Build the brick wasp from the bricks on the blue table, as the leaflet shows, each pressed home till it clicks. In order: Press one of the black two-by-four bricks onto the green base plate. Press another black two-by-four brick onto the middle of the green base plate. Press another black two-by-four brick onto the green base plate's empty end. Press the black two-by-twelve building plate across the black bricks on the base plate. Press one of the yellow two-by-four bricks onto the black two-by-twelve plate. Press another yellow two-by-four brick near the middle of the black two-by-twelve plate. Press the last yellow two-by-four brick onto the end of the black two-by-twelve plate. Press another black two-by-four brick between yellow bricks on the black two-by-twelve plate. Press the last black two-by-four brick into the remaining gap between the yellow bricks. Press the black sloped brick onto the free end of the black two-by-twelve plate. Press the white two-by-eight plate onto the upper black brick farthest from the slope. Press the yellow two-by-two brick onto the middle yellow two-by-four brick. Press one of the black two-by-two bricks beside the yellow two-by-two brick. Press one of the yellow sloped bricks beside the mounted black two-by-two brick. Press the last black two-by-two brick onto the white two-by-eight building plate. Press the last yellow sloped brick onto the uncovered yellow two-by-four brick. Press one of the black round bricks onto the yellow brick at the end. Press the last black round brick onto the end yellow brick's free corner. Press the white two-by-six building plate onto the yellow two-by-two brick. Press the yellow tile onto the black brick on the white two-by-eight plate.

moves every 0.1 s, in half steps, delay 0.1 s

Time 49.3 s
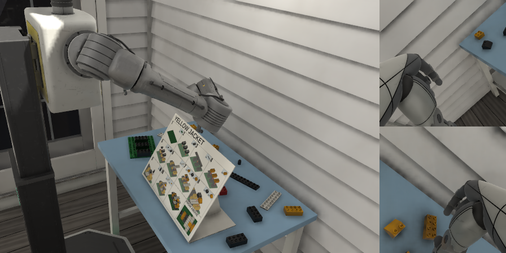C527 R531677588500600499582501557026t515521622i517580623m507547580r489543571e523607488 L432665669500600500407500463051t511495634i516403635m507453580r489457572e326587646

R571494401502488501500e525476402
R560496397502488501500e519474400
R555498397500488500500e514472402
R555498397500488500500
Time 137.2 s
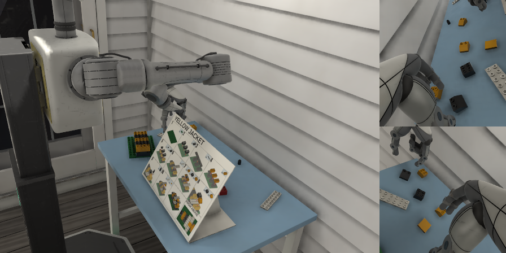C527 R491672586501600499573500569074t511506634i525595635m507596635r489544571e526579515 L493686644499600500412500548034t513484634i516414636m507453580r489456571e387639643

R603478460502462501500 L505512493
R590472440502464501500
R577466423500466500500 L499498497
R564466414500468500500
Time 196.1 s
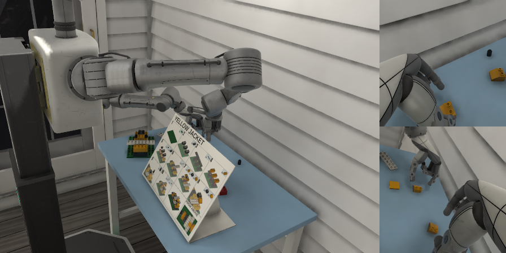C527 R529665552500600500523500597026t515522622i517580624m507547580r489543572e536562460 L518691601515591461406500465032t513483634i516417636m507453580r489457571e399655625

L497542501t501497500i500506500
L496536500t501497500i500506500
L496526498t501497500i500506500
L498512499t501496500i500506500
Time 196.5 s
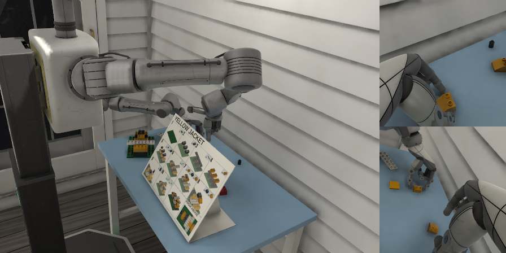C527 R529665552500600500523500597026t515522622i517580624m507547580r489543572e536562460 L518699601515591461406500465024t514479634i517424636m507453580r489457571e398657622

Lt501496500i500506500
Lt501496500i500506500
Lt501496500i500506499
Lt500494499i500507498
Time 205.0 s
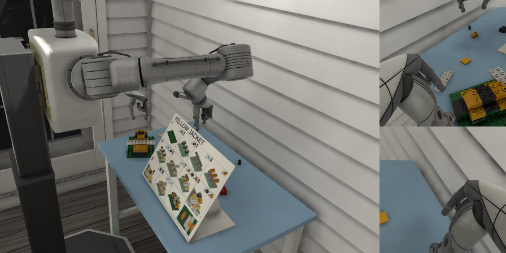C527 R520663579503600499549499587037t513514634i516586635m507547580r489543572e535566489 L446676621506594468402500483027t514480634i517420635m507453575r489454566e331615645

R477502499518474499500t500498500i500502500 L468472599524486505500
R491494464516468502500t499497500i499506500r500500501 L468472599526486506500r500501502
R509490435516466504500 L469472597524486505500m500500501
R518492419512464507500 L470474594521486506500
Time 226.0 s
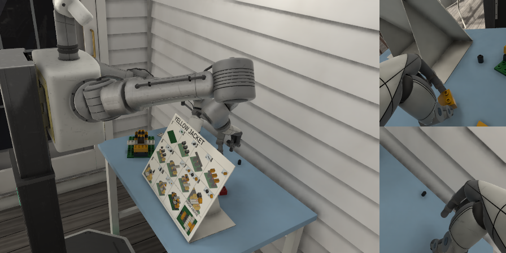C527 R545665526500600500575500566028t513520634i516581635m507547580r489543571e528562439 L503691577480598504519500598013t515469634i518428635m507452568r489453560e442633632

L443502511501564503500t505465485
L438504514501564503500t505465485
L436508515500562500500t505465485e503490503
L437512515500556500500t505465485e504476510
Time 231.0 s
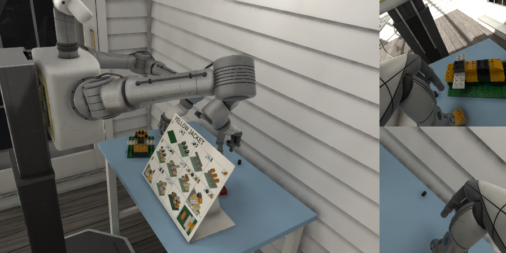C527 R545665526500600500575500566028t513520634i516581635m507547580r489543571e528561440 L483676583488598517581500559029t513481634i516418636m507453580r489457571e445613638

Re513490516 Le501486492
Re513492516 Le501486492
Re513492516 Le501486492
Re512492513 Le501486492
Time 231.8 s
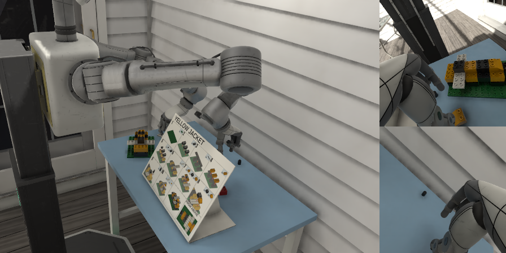C527 R545665526500600500575500566028t513520634i516581635m507547580r489543571e532557444 L483676583488598517581500559029t513481634i516418636m507453580r489457571e445607635

hold
hold
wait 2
R499498502 L499498502 B499500500
R505498504 L505498504 B497500500
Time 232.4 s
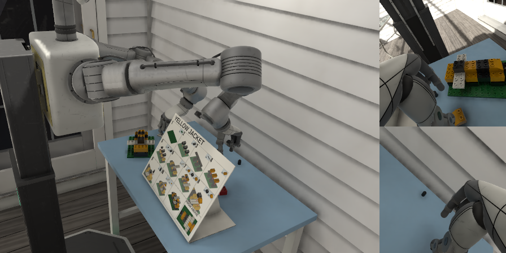C527 R545665526500600500575500566028t513520634i516581635m507547580r489543571e532557444 L483676583488598517581500559029t513481634i516418636m507453580r489457571e445607635

R508498507 L510498506 B493500500
R511496509 L511496509 B491500500
R515496511 L513496510 B489500500
R518496514 L518498514 B487500500
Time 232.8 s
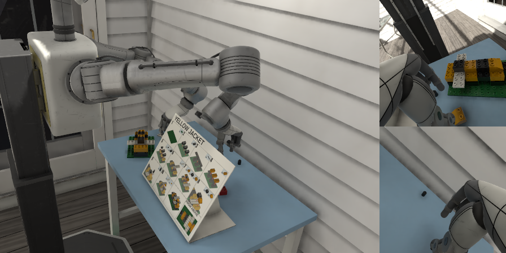C527 R545665526499600500575500566028t513520634i516581635m507547580r489543571e530557444 L484676583488598517581500559029t513481634i516418636m507453580r489457571e443607633

R521498517 L524500516 B485500500
R524498516 L524498516 B484500500
R524498516 L524498516 B484500500
R524498516 L524498516 B484500500
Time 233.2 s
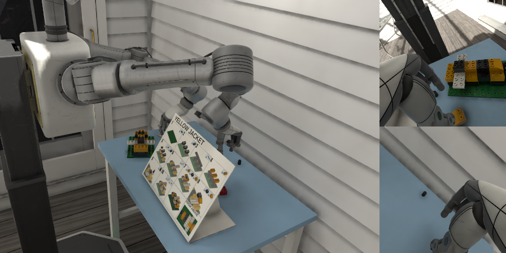C527 R545665526499600500575500566028t513520634i516581635m507547580r489543571e526556444 L484676583487598517581500559029t513481634i516418636m507453580r489457571e440606628

R522496515 L522498515 B485500500
R520498515 L520498515 B486500500
R516498513 L516498513 B488500500
R515498511 L515498511 B490500500
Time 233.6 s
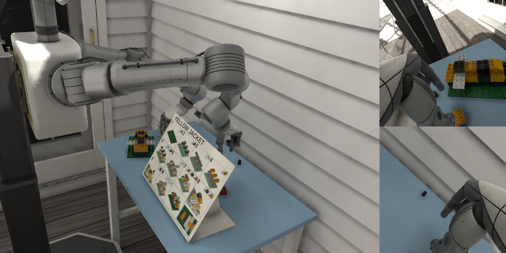C527 R544665526500600500575500566028t513520634i516581635m507547580r489543571e522556444 L483675582488598517581500559029t513481634i516418636m507453580r489457571e437606623

R510498508 L510500506 B493500500
R505498504 L505500504 B495500500
R501498503
hold
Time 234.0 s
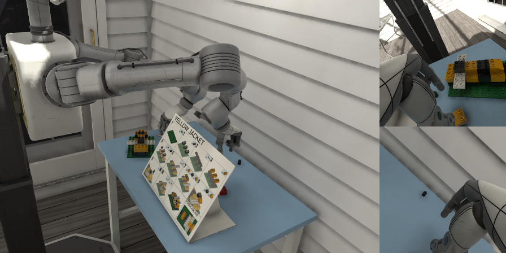C527 R544665526500600500575500566028t513520634i516581635m507547580r489543571e519556444 L483676582488598517581500559029t513481634i516418636m507453580r489457571e436606620

L497498501
hold
hold
hold
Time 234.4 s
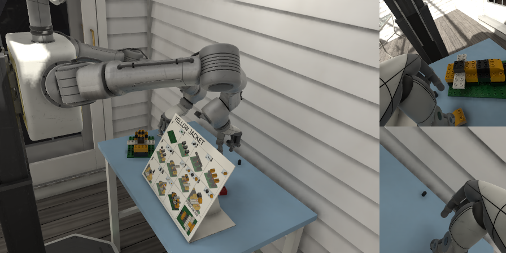C527 R545665526500600500575500566028t513520634i516581635m507547580r489543571e519556444 L483676582488598517581500559029t513481634i516418636m507453580r489457571e436606620

R493480506t500497500i500504500
R489462515t499496500 Le508488497
R478458537 L497496501
R466470557 L494492504e506480500
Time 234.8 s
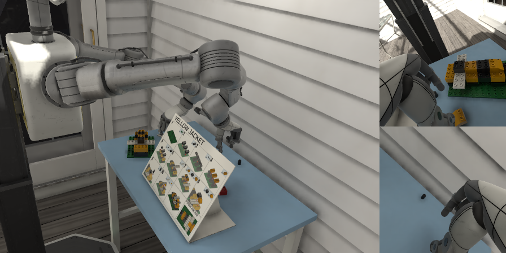C527 R544661528500600500575500566033t513517634i516585635m507547580r489543571e518554444 L483676582488598517581500559029t513481634i516418636m507453580r489457571e436605620

R455488577i500501500 L479494513498494499500e488484519
R448504589 L463498526498488499500
R446516595 L445498540498478499500
R446520595 L431492547497472497500
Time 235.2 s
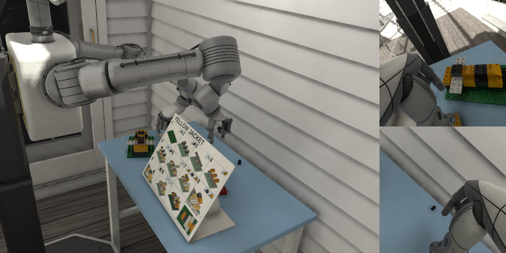C527 R535659544499600500575500566035t513516634i516585635m507547580r489543571e520554456 L479675586487598516577500563029t513481634i516418636m507453580r489457571e433602624

R447524593e499532601 L424488553495466496500
R448524591e494530599 L422488552495464496500
R448524591 L425490551497462497500
R446526588 L428490548497462497500e396500554
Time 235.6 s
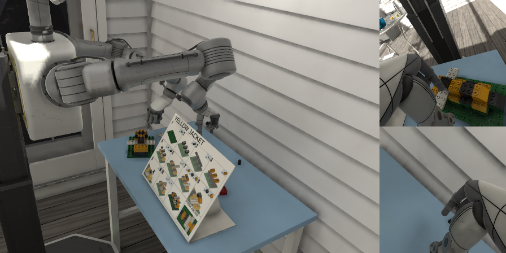C527 R525665563500600500575501566035t513516634i516586635m507547580r489543571e520559476 L464673596487599510560499580029t513481634i516418636m507453580r489457571e415600640

R444526585 L431492547496462498500e397496546
R437524580 L433492546497462497500
R424520568501504498500 L437490543497462497500
R413516553501506498500 L436490541497462497500
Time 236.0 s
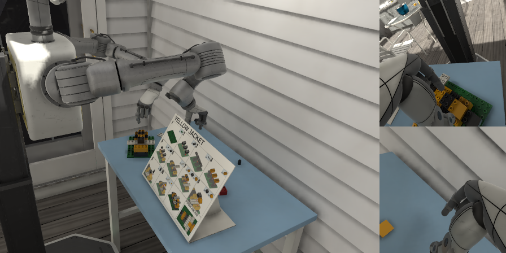C527 R513670581500600500575501566035t513516634i516586635m507547580r489543571e516567494 L450672606488599505536499593029t513481634i516418636m507453580r489457571e393598650

R403512525503506499500 L436490541498460495500
R399510499503506499500 L438492540500462496500
R407522485500508500500 L439490538500462496500
R421540481500508500500 L439490538500462496500
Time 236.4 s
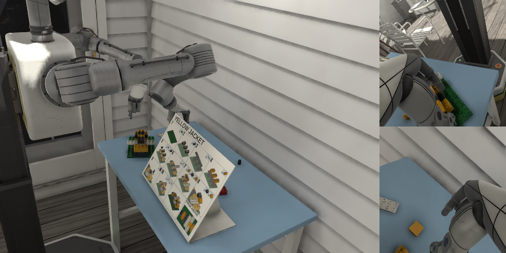C527 R493673585500600500578499562035t513516634i516586635m507547580r489543571e510571507 L437670614490600501509500600029t513481634i516418636m507453580r489457571e370593655

R446554484 L439492542500462496500
R468560489500504500500 L438492541500462496500
R487552495 L436490541500462496500e416448489
R495540496 L435490542502462496500e423440483
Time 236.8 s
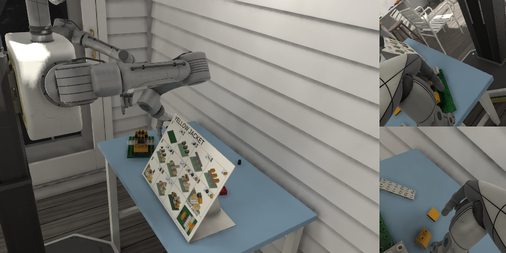C527 R483684583500600500581500559035t513516634i516586635m507547580r489543571e506579514 L424669623494600499481500598029t513481634i516418636m507453580r489457571e350584654

R499522497 L432490544502462496500
R500510496 L430490545502462494500
R501500498 L425490547502462494500
L424490549502464496500
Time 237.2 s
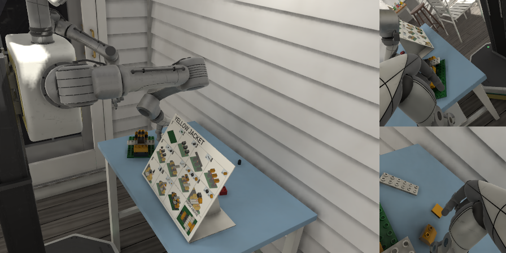C527 R483689583500600500581500559035t513516634i516586635m507547580r489543571e505584515 L411667633498600499455500590029t513481634i516418636m507453580r489457571e333571650

L430490545501468498500
L438492540503474499500
L450494531503482499500
L460494525503486499500
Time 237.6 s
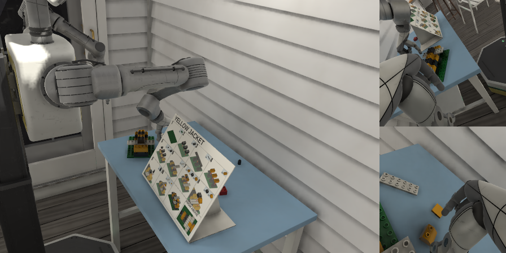C527 R483689583500600500581500559035t513516634i516586635m507547580r489543571e505585515 L397666642500600500437500578029t513481634i516418636m507453580r489457571e322560643

L477494514
L490496503
hold
hold
hold
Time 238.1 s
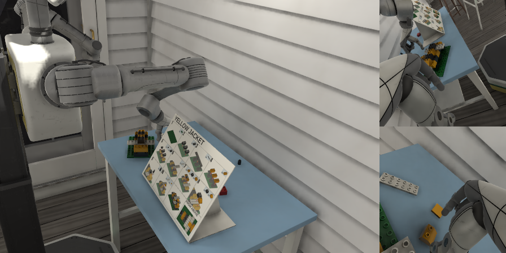C527 R483689583500600500581500559035t513516634i516586635m507547580r489543571e505585515 L393665645500600500434500575029t513481634i516418636m507453580r489457571e320556640

hold
R500498496 L500498496
R500498494 L503498493
hold
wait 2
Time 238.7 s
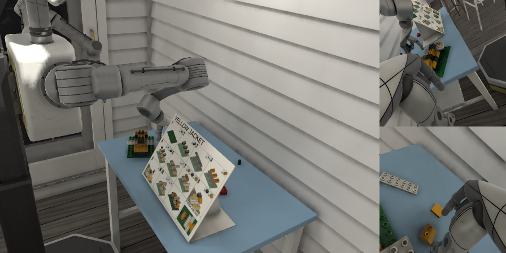C527 R483689583500600500581500559035t513516634i516586635m507547580r489543571e506584514 L393665644500600500434500575029t513481634i516418636m507453580r489457571e320556641

R499514497500502500500t500502500i500498500
R499532497500504500500t501505500i500495500
R501544498500506500500 L499498497
R501542498500506500500t501504500i500495500
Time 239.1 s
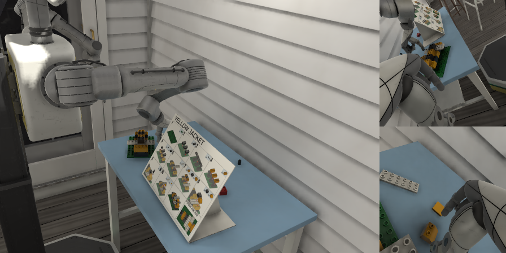C527 R483692583500600500582500558032t513517634i516584635m507547580r489543571e505587515 L393665644500600500434500575029t513481634i516418636m507453580r489457571e320556641

R499534497t501503500i500495500
R499522497t501503500i500495500
R499510497t501504500i500495500
R499504497t501504500i500495500
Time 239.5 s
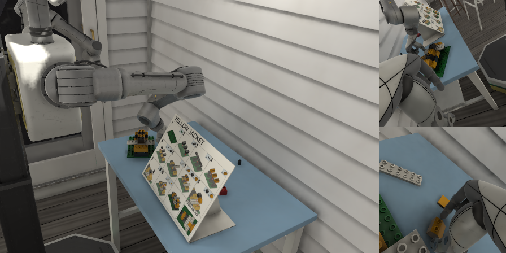C527 R483700583500600500583500555024t514522634i516577635m507547580r489543571e503593516 L393665644500600500434500575029t513481634i516418636m507453580r489457571e320556641

Rt501505500i500495500
Rt501505500i500495500
Rt501505500i500495500
R499494497t501507498i501493498
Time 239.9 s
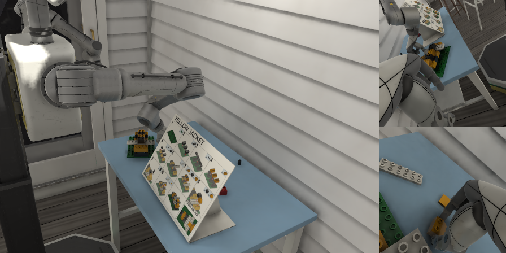C527 R483700583500600500583500555017t515527634i516572636m507547580r489543571e503594516 L393665644500600500434500575029t513481634i516418636m507453580r489457571e320556641

R499480497t502521494i503479493m500500497r500500498
R499460497500502500500t504533487i506467485r500500497
R497440497500508500500t504536486i506465484m500500496r500500497
R491424496500516500500t504537485i507464483m500500497r500500497
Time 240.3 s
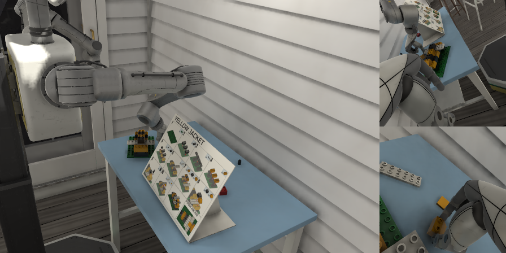C527 R483697583500600500583500555014t515529634i516570635m507547578r489543569e504591516 L393665644500600500434500575029t513481634i516418636m507453580r489457571e320556641

R478414491500524500500t504536486i507464484m500500497r500500497
R463412485500530500500t504536485m500500497r500500497
R442426478500534500500t504536485m500500497r500501497
R423446471498536499500t504536485m500500497r500501497
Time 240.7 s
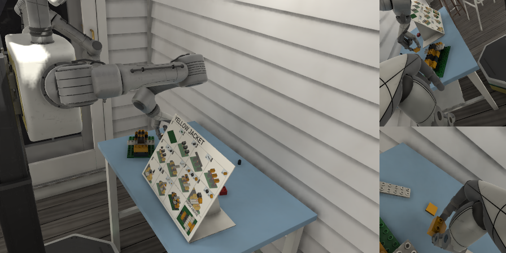C527 R479680581500600500591500542014t515529634i516570635m507547574r489544565e504581517 L393665644500600500434500575029t513481634i516418636m507453580r489457571e320556641

R413470469498534499500t504536485i507464483m500500497r500501497
R413488469498530499500t503536485m500500497
R422502470500524500500t503536485m500500497r500501498
R435510473500518500500t504536485m500501498
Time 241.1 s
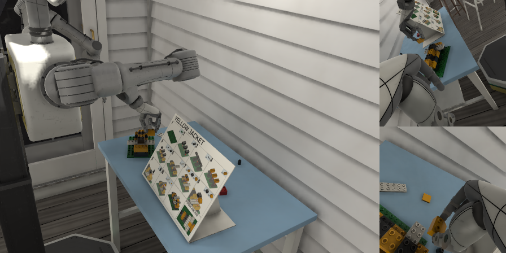C527 R463673576501600500598499519013t515530634i516570635m507547570r489545562e497581525 L393665644500600500434500575029t513481634i516418636m507453580r489457571e320556641

R457520483499510502500t504536485r500502499
R480526490t503536485m500501499
R493520495498502499500t503536485
Rt503536485
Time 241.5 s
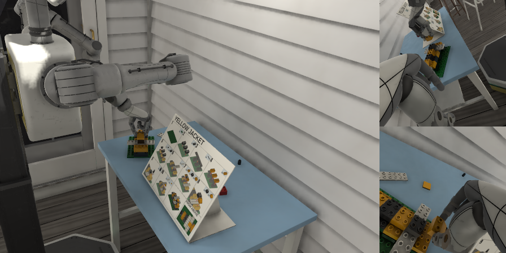C527 R454676572500600500599500511014t515530634i516570635m507548568r489547560e492586530 L393665644500600500434500575029t513481634i516418636m507453580r489457571e320556641

R499502497t503536485
Rt503536486
Rt503536486
R499498497t503536485
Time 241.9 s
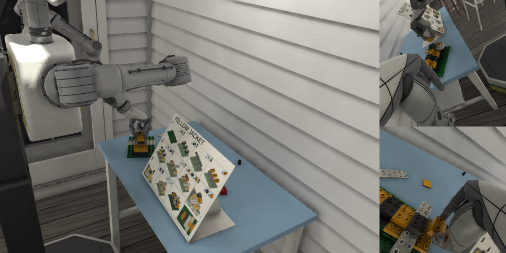C527 R454678572501600499599499510014t515530634i516570635m507549568r489547560e491588530 L393665644500600500434500575029t513481634i516418636m507453580r489457571e320556641

Rt503536485
R501504498501498498500t503536485
R503514499t503536485
R503532499501498498500t503536485
R501542498t503536485
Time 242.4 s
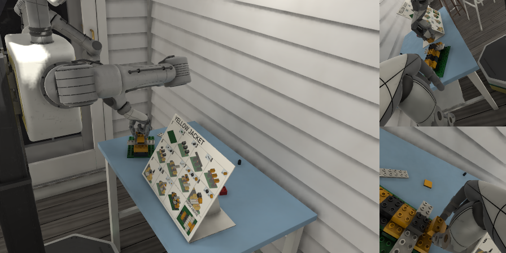C527 R454680572501600500599499511014t515530634i516570635m507549568r489547560e491588531 L393665644500600500434500575029t513481634i516418636m507453580r489457571e320556641

R499534502t503536486
R497516503t503536486
R497506501t503536485
R499502497t503536485
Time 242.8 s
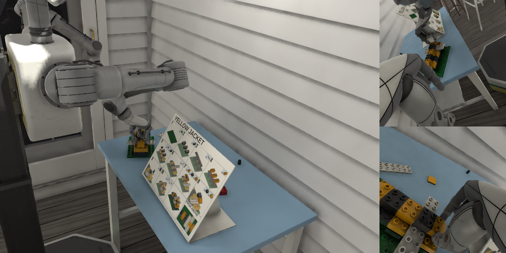C527 R454686573502600499599498512014t515530634i516570635m507549568r489547560e489593531 L393665644500600500434500575029t513481634i516418636m507453580r489457571e320556641

R499502497t503536486
R499502497t503536486
R499504497t503536486
R499508497t503536486
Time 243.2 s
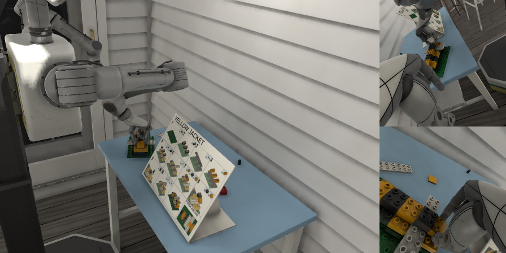C527 R454687573502600500599498512014t515530634i516570635m507549568r489547560e489593531 L393665644500600500434500575029t513481634i516418636m507453580r489457571e320556641

R499514497t503536486
R499520497t503536485
R499516497t503535485
Rt504536485
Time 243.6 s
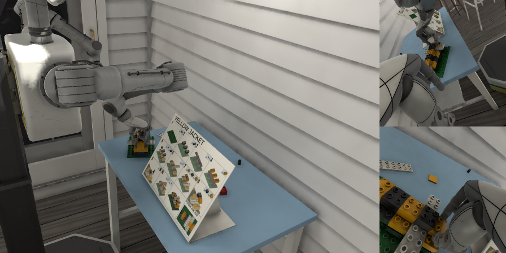C527 R454688573502600500599498511014t515530634i516571635m507549568r489547560e489594531 L393665644500600500434500575029t513481634i516418636m507453580r489457571e320556641

R501510498t504536486
R499504497t504536486e498510499
R499504497t504536486e498510499
Rt504536486e498510499
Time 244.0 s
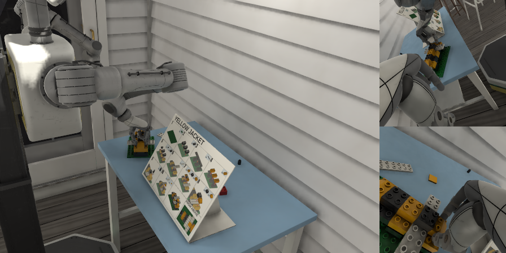C527 R454688573502600500599498512014t515530634i516570635m507549568r489547560e489594531 L393665644500600500434500575029t513481634i516418636m507453580r489457571e320556641

Rt504536486
Rt504536486i507464484
R499504497t503528490i505472489 L502498494t500499501i500502500
R499502497t501510498i502490498 L514500482t501496501i500504500
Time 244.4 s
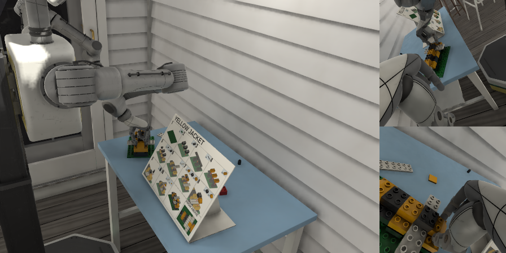C527 R454688573502600500599498512014t515530634i516570635m507549568r489547560e489595531 L393665644500600500434500575029t513481634i516418636m507453580r489457571e320556641

R499498497t500499500i499500500 L530502465t500499500i500501500
R499496497i499500500 L545506447500502500500t501491498i501510498m500500499r500500499
R499492497i500500499 L558508433500504500500t500498500i500502500m499500500r500500501
R501476498t500500499i500500499 L567508421500504500500t500494499i500506499r500500499
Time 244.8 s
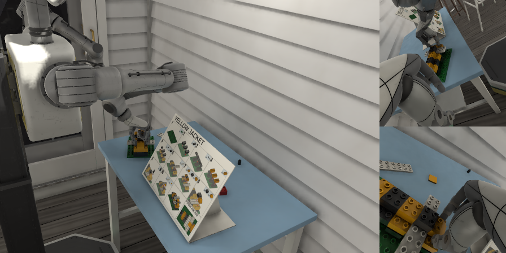C527 R454687573502600500599498512017t515527634i516573636m507549568r489547560e489594531 L400666637500600500435500576020t514475633i517425635m507453579r489457571e321559642

R504456500500498500500t500498500i500502500 L574508414501504498500t500502501i500497501r500500501
R521442502500494500500t499494500i500507500m500499504r500499503 L578510411501504498500
R542440509500490500500m500499506r500497506 L578510411501506498500
R572450519500486500500m499500506r500497507 L578510411499506497500
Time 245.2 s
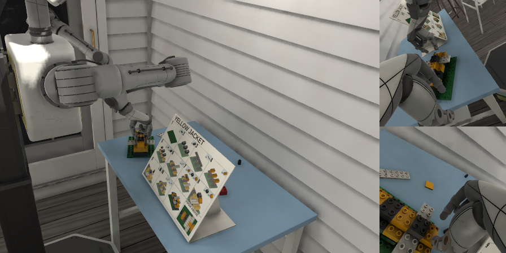C527 R457679574502600500599498514023t514524634i517577635m507548570r489546562e491588530 L415669620499600500437499578021t514476634i517423636m506453580r489457571e328569647

R594466524500484500500m499500507r500498507 L578512411499506497500e571578527
R605482524500482500500m500500506 L576512410e578578521
R607490524502480501500m500499505r500500503 L576512410501504498500
R607496524502480501500m500500502 L575510412501506498500
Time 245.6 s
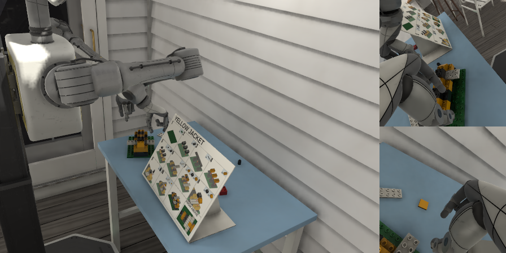C527 R476673579502600499597499526026t514521634i517580635m507547578r489543570e500578521 L432671602500600500440500580022t514476634i517423636m506453580r489457572e342584653

R608496523502478501500m500500501 L575512412500506500500
R609494514502478501500 L577510413500506500500
R608488499502478501500 L578512411501506498500
R603480475502478501500 L577512413501506498500
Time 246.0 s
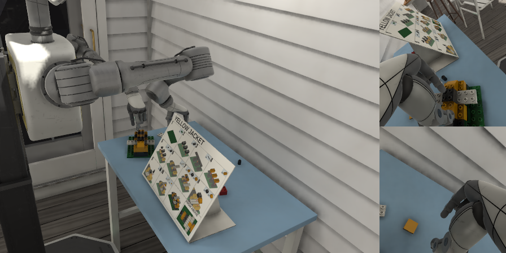C527 R498672583501600500591499540026t514521634i517580635m507547580r489544571e508574510 L448674585499600500444499583022t514476634i517423636m506453580r489457572e361602653

R594474454500478500500 L575512412
R579468433500478500500 L572516415501504498500
R568464420502480501500 L567524421499504497500
R555464412502482501500 L555534434
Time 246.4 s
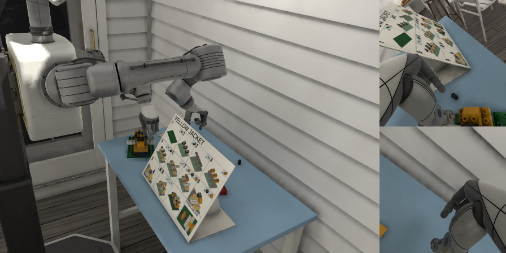C527 R517667573501600500584500554026t514521634i517580635m507547580r489544571e516568493 L463677567499600500447499585022t514476634i517423636m506453580r489457572e383617647

R546470413500484500500 L540542449501502498500
R538482423499486502500 L522544472501502498500
R534494434499488502500 L508540490
R522512451 L501526498
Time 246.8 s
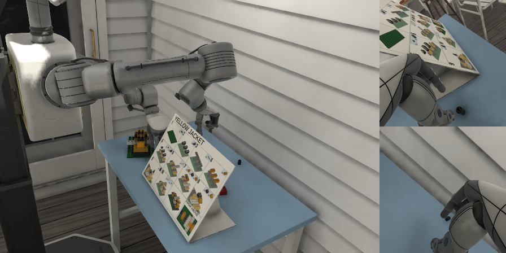C527 R526662557500600500577500564026t514521634i517580635m507547580r489544571e520561472 L471686559500600500448500585022t514476634i517423636m506453580r489457572e395626639

R512522470500496500500 L498512499
R505518487
R502506496500498500500
hold
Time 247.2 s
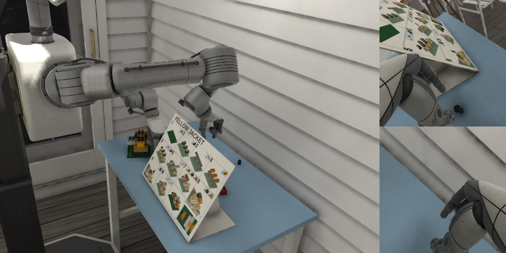C527 R529665551500600500575500566026t514521634i517580635m507547580r489544571e521562465 L471688559500600500448500585022t514476634i517423636m506453580r489457572e394628638

hold
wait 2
L497500501
R497498501
hold
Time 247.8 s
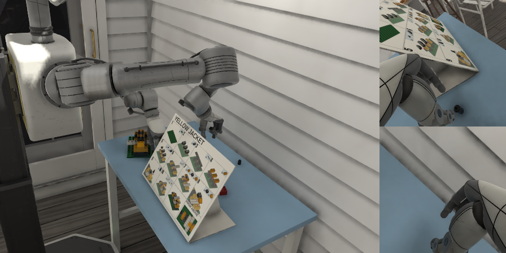C527 R529665551500600500575500566026t514521634i517580635m507547580r489544571e521562465 L471688559500600500448500585022t514476634i517423636m506453580r489457572e394628638

hold
hold
L495514502t501495500i500504500
L494532504t501495499i500504499
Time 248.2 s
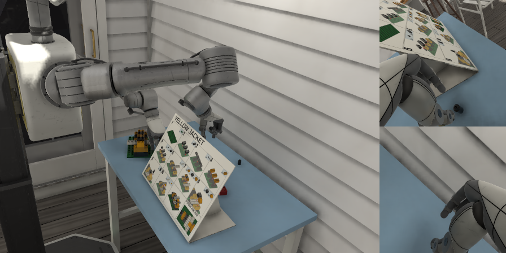C527 R529665552500600500575500566026t514521634i517580635m507547580r489544571e521562465 L471688559500600500448500585022t514476634i517423636m506453580r489457572e394628638

L494542504t501483496i501516496m500500498r500500498
L497542501t500498500i499502500m500500501r500500499
L498534499t500494499i500506499m501500500
L498524499t501486496i502514496m500499497r500500497
